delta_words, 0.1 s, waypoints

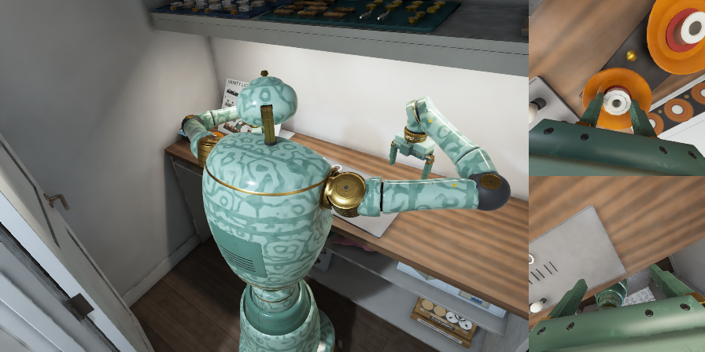R 404 685 824, -1 100 -2, 56 -1 -83, 110. L -118 861 1303, 0 100 0, -3 0 100, 45. Base. Camera 1772, -7 63 78, 99 10 0

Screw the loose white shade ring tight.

R right 0 L right 1 up 1 near 1 tipaway 0 close 9 B500500501
